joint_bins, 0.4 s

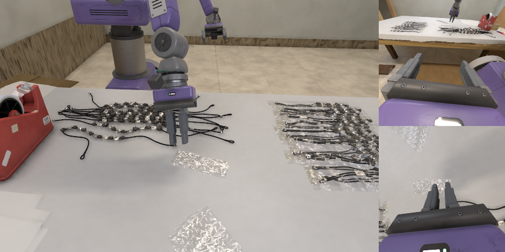R joints 51 63 -20 67 143 -6 77, 319 -735 62, 12 -50 -85, -98 7 -18, 18. L joints 43 85 21 80 30 57 22, 426 63 89, 0 -98 -19, -99 2 -13, 94. Torso joints 24. Camera 366 -1195 422, -4 82 -57, 100 5 1

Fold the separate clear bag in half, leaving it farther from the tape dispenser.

134 148 150 71 123 65 100 50 128 128 128 128 128 128 128 255 128
